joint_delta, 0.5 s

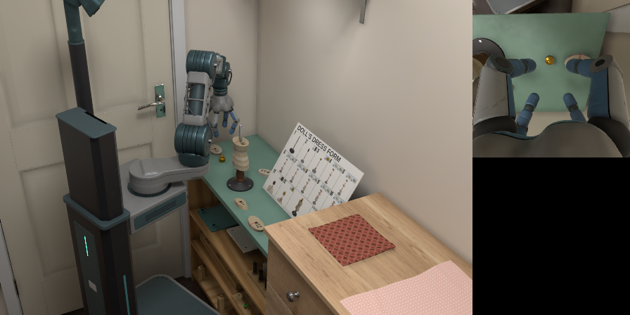R joints 31 -62 22 101 0 58 7, 533 118 156, -1 -1 -100, 91 42 -1, 75, tips 0 -47 157, 47 0 157, 0 47 157, -47 0 158. Torso joints 558. Base. Camera -1000 -1467 1300, 62 60 -50, 70 -71 0

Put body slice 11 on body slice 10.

R427537695387494409565501t500500500i501500500m500501500r499500501 B500500500
